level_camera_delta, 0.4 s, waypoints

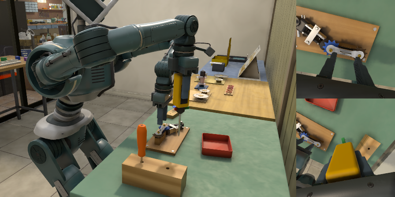R 112 242 795, 0 100 1, 36 1 -93, 42. L 67 413 967, 0 100 0, -38 0 -93, 39. Base. Camera 516, 1 32 95, 100 -2 0

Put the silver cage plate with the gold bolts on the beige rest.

R500499500500500500490 L501530500500499500500 B500500500
